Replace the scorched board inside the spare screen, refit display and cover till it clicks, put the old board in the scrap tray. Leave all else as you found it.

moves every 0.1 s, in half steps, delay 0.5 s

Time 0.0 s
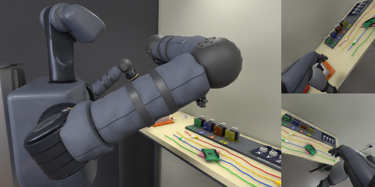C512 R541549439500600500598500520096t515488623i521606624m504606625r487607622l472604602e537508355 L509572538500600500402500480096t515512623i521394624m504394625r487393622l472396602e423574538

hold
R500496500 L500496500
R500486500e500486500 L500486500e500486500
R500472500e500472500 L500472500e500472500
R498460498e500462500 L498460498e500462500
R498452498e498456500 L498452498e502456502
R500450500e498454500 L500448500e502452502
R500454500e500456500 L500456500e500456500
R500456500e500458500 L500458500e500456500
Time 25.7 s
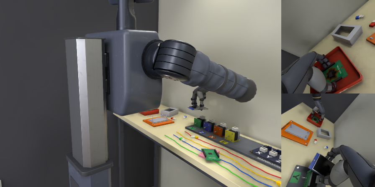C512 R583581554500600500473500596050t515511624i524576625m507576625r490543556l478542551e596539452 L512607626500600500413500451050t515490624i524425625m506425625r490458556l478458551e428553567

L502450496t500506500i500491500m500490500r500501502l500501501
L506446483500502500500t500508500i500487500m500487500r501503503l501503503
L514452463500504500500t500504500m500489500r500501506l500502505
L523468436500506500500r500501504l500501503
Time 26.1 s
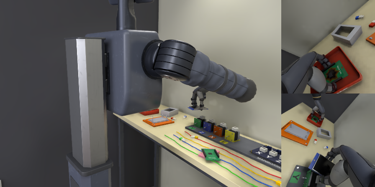C512 R583581554500600500473500596050t515511624i524576625m507576625r490543556l478542551e596539452 L512606626500600500413500451054t515492624i524424626m506424625r490458556l478458551e428553567

L533484413498508500500r500500503l500500502
L539494396498510500500r500500502l500499503
L542498390500512500500t501499500r500500502
L542500386500512500500r500500502
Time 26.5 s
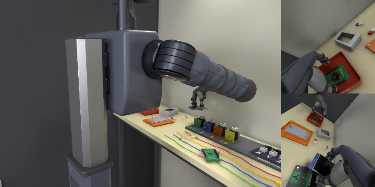C512 R583581554500600500473500596050t515511624i524576625m507576625r490543556l478542551e596539452 L513596623500600500412500452072t515499625i524412626m506412626r490460559l479461553e426549569

Rt502519498m499491498 L544498386500512500500r500500502l501500501
L544498388498512500500r500500502
L542500388498512500500
L542500388500512500500l500501501
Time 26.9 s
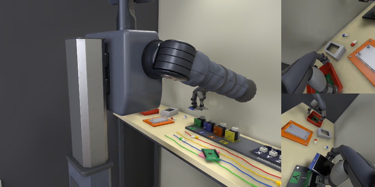C512 R583581554500600500473500596050t515511624i524576625m507576625r490543556l478542551e596539452 L521593604500600500409500458075t515499624i524409626m506408625r490460563l478460557e424549568

L544498388500510500500
L544498388498510500500
L542500388498512500500
L542500388500512500500
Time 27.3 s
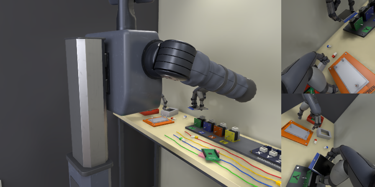C512 R583581554500600500473500596050t515511624i524576625m506576625r490543556l478542551e596539452 L530593579500600500406500466075t515498624i524409626m506408625r490460565l479460559e427555566

L542498386500512500500
L544498386500512500500
L544500388500512500500
L542500388500512500500
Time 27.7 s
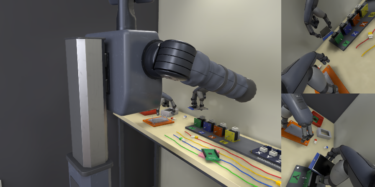C512 R583581554500600500473500596050t516511624i524576625m506576625r490543556l478542551e596539452 L540593554500600499403500474075t515498624i524409626m506408625r490460566l478461559e439566562

L542500388500512500500
L542498388500512498500
L542498388498510498500
L542500388498510500500
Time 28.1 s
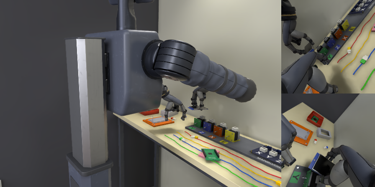C512 R583581554500600500473500596050t516511624i524576625m506576625r490543556l478542551e596539452 L550592530500600500401500483075t515498624i524409626m506408625r490460566l478461559e455576554

L542500388500512500500
L542498388500512500500
L542500390500512500500e569494439
L539504398500510498500e570478467
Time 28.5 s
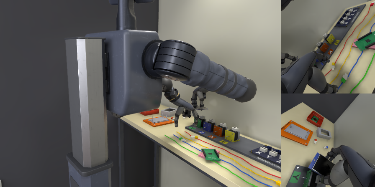C512 R583581554500600500473500596050t516511624i524576625m506576625r490543556l478542551e596539452 L559592505500600500400500492075t515498624i524409626m506408625r490460566l478461559e473583542

L534510411498508498500e569466493
L523520438498506500500e551468508
L512526465498504500500e529478511
L504522484498502500500e512486515
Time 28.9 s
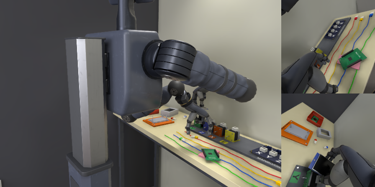C512 R583581554500600500473500596050t516511624i524576625m506576625r490543556l478542551e596539452 L569592481500600500400500500075t515498624i524409626m506408625r490460566l478461559e489584527

L500514498e506492515
L500508502e503496510
hold
hold
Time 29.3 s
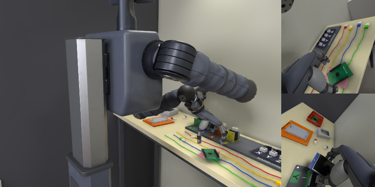C512 R584581554500600500474500596050t516511624i524576625m506576625r490543556l478542551e596539452 L575595464500600500400500506075t515498624i524409626m506408625r490460566l478461560e503579523

hold
L500508500t500495500i500504500m500505500e499498506
L500516502e503494512
L500524504i500504500m500505500e506490519
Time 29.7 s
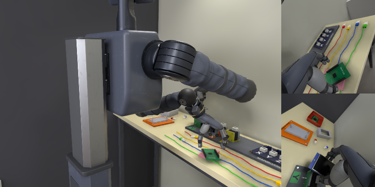C512 R583581554500600500473500596050t516511624i524576625m506576625r490543556l478542551e596539452 L575598463500600500400500506075t515498624i524409626m506408625r490460566l478461560e505576526

L502528502t500496500i500504500m500505500e508486521
L502524502t500496500i500504500m500505500e508486519
L500516500t500496500i500504500m500505500e507488513
Lt500496500i500504500m500505500e503494506
Lt500501500i500505500m500505500
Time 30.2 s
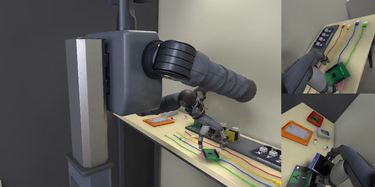C512 R583581554500600500473500596050t516511624i524576625m506576625r490543556l478542551e596539452 L575600463500600499400500506068t515495624i524412626m506412625r490460566l478461560e505576527

Li500505500m500505500
Li500505500m501500500
Li500505500
Rt500519498i498491499m500491498 Li500506500
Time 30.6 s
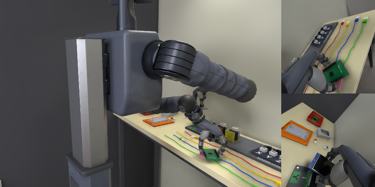C512 R583581554500600500474500596050t516511624i524576625m506576625r490543556l478542551e596539452 L576605463500600500400500506059t515491624i524416626m506418626r490460566l478461560e507573531

Lt500494500i500502499m500504499
Lt500485499i499505499m499508498r500499498l501499498
Lt501477497i499508498m499511497r500500497
L500494500i499510499l501500497
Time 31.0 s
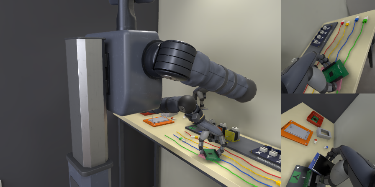C512 R584581554500600500474500596050t516511624i524576625m506576625r490543556l478542551e596539452 L576605463500600499400500506055t515492624i524422626m506422626r490460566l478461560e507573531

L500486500t502478497i499512498m500511498r500500497l500500498
L500470500r500500497l500500498e519480510
L498458502r500500497l500500498e530466519
L493454511500502500500t501479497r500500497l501499498e521468526
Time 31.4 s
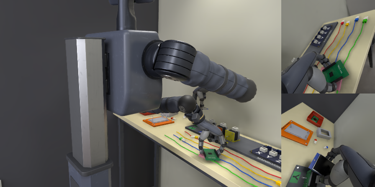C512 R583581554500600500473500596050t515511624i523576625m507576626r490543556l478542551e596539452 L576605463500600499400500506052t515491624i524424625m507423625r490460565l479461559e507573531

L487456529500508500500
L476468558500516500500r500499497l500499498
L465484585500522502500
L457494602500526502500e423486596
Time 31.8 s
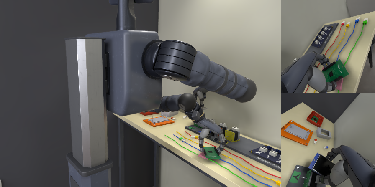C512 R583581554500600500473500596050t515511624i523576625m507576626r490543556l478542551e596539452 L576602463500600499400500506050t515489624i523424625m506424625r490460562l479460556e509571532

L454498612500528500500r499499499l500499498
L452502613500530500500
L454500614500530500500
L454500614500530502500r500498499
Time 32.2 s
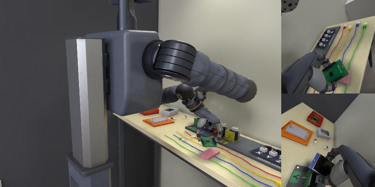C512 R584581554500600500474500596050t515511624i523576625m507576626r490543556l478542551e596539452 L573593470501600500401501513050t515489624i523424625m506424625r490460559l479459554e509566542

L454500614500530502500
L452502613500530500500
L452500613500530500500
L452500613500530502500
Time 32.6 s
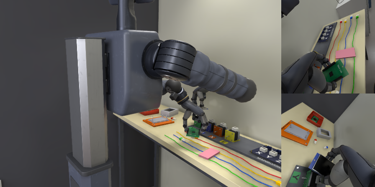C512 R583581554500600500473500596050t515511624i523576625m507576626r490543556l478542551e596539452 L563592493501600500406501533050t515489624i523424625m506424625r490459557l478458551e490560563

L454500614500530502500
L454502612500532500500
L452502611500532500500
L452502611500530502500
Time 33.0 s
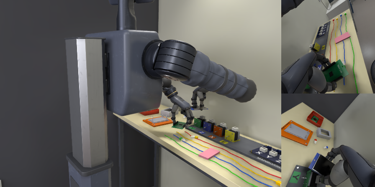C512 R583581554500600500474500596050t515511624i523576625m507576626r490543556l478542551e596539452 L553592518501600500416501554050t515489624i523424625m506424625r490457556l478458551e467547578

L454502606500530502500
L463508586500526500500
L473514563502518500500
L486514535502510500500
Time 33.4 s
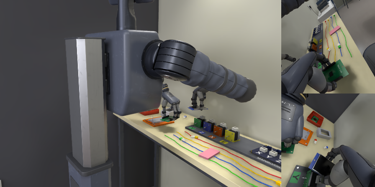C512 R583581554500600500474500596050t515511624i523576625m507576626r490543556l478542551e596539452 L542593543501600499430501571050t515489624i523424625m506424625r490457556l478458551e451537582

L495510513
hold
hold
hold
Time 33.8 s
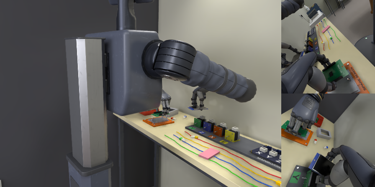C512 R583581554500600500474500596050t515511624i523576625m507576626r490543556l478542551e596539452 L532593566501600499446501584050t515489624i523424625m506424625r490457556l478458551e445534582

L502500500
hold
L502504500
L502506500
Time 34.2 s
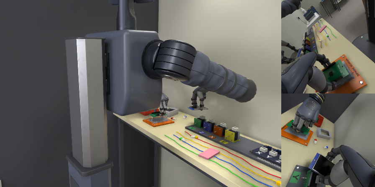C512 R583581554500600500474500596050t515511624i523576625m507576626r490543556l478542551e596539452 L530596571501600499450501587050t515489624i523424625m506424625r490457556l478458551e445534582

L502510500500502500500
L502514500
L500518500
L500516498
L500512498
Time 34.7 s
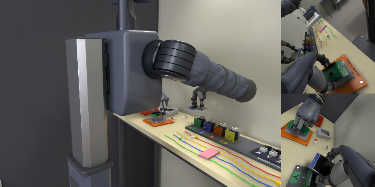C512 R583581554500600500473500596050t515511624i523576625m507576626r490543556l478542551e596539452 L531596571501600500450501587050t515489624i523424625m506424625r490457556l478458551e445535582

L500508500
L500504500
hold
hold
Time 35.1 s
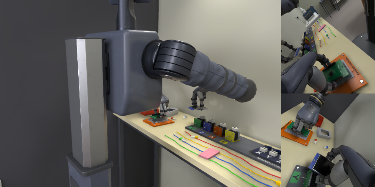C512 R583581554500600500473500596050t515511624i523576625m507576626r490543556l478542551e596539452 L531599571500600499451501587050t515489624i523424625m506424625r490457556l478458551e446536582

Lt500489499i500506499m500506498
L500498500t500499500i500501500m500501500
L500490500t500501500i500498500m500498500
Ri500491499 L500482500t500502500i500497500m500497500
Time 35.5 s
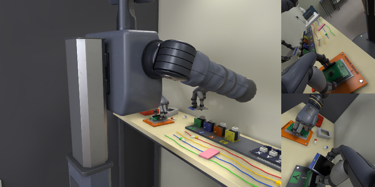C512 R583581554500600500473500596050t515511624i523576625m507576626r490543556l478542551e596539452 L531601571501600499451501587050t515489624i523424625m506424625r490457556l478458551e446537581

L503466506500498500500t500503500i500496500m500496500e499482506
R498500500 L508456515500496500500t500507500i500490500m500490500r500501502l500501501
R490500503 L522462539500490500500t500514500i500483500m500483500r500500504l501503503
R477504508500496500500 L537478564500484502500i500483500m500483500r500501504l500501504
R452510517500492500500 L551492588500480502500t500506500r500502506l500501503
R427516526500490500500 L559502603500476500500r500502505l500499504
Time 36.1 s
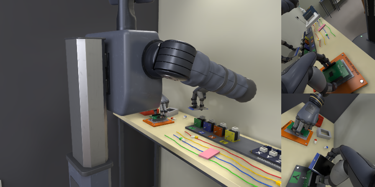C512 R583581554500600500473500596050t515511624i523576626m507576626r490543556l478542551e596539452 L531598571501600499451501587056t515492624i524421625m507421625r490457556l478458551e446536582

R404520534500488500500 L559506605500476500500r500501504l501501504
R391522539500486500500 L554508598502478500500l501501504e585498497
R389522538500484500500 L544514577502482498500r500500502e575496494
R389522536500484500500e454496555 L532520554502486498500
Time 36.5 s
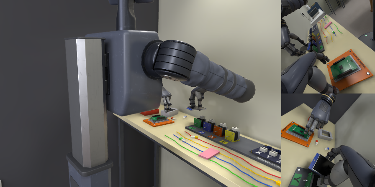C512 R580582555500600500472500596050t515511624i524576626m507576626r490543556l478542551e596539453 L537591582500600499443501582087t515505624i524403626m507404626r490458560l478460554e450534583

R391524537502486500500e450494555 L517518528
R398524535502486500500 L505514511
R417524527500488500500 L500506502502498500500
R440524520500492500500 L500502500
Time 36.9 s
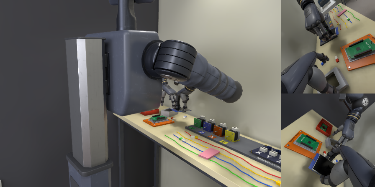C512 R558587563500600500462500593050t515511624i524576626m507576626r490543556l478542551e589542462 L549593603500600499430501571089t515505624i524401625m507402625r490460565l479461559e467535583

R469520511
R490512503
R500506500
L500500498
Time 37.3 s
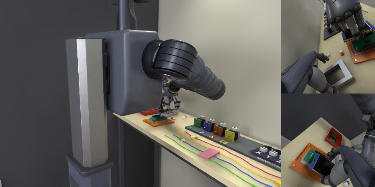C512 R536592570500600500452500588050t515511624i524576626m507576626r490543556l478542551e577542474 L553597609500600499426501568089t515505624i524401625m507402625r490460566l479461559e476536581

hold
hold
R500500500500498500500 L498508502t500496500i500504500m500504500
R500502500 L498518502t500495500i500505500m500505500
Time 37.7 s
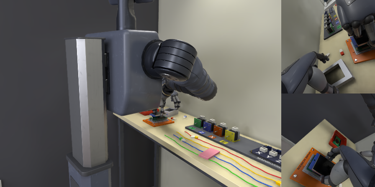C512 R530596572500600500450500587050t515511624i524576626m507576626r490543556l478542551e570544478 L553597609500600499426501567089t515505624i524401625m507402625r490460566l479461559e476536581

R500506500 L498528502t500495500m500505500
R500510500 L498530502t500496500i500504500m500505500
R498510498 L498524502t500495500i500504500m500505500
R498508498 L500516500i500504500m500505500
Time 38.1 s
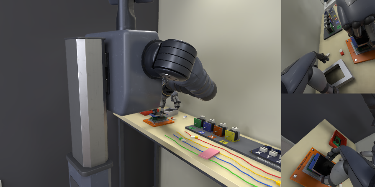C512 R529596573500600500450500587050t515511624i524576626m507576626r490543556l478542551e570544478 L553597609500600499426501567089t515505624i524401625m507402625r490460566l479461559e476536581

R500504500 L500508498t500496500i500504500m500505500
Lt500496500i500504500m500505500
L500500500t500496500i500505500m500505500
Lt500501500i500504500m499500500
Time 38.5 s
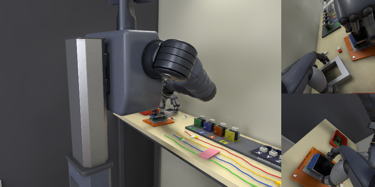C512 R529598573500600500450500586050t515511624i524576626m507576626r490543556l478542551e569544478 L552603610500600499426501567076t515499625i524408626m507408625r490460566l479461559e478538580

Rt502519498m499490497 Lt499499500i500499500m500501500
Lt500492500i500502500m500503499r500500499l500500499
Rt502514499i500493499m499493498 Lt501482500i499506500m500508499r500500497l500500498
Rt500505500i500498500m500498500 Lt502472497i499513499m500513498l501500497
